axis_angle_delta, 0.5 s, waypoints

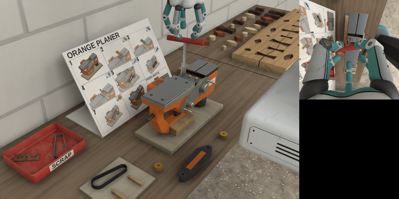R 525 -150 325, 4 -11 -99, -68 73 -11, 55, tips 0 -36 147, 33 -11 147, 21 29 147, -21 29 146, -33 -11 146. Base. Camera -1 673 698, 53 -65 -54, -78 -63 0

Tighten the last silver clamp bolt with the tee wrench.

position: 0.2 -0.5 -5.5; rotation: -0.06 0.08 0.99 13.5; gripper: 5.5; thumb: 0.0 0.0 0.0; middle: -0.1 0.0 0.0; ring: 0.0 -0.1 0.0; little: 0.0 0.0 0.0
base: 0.0 0.0 0.0
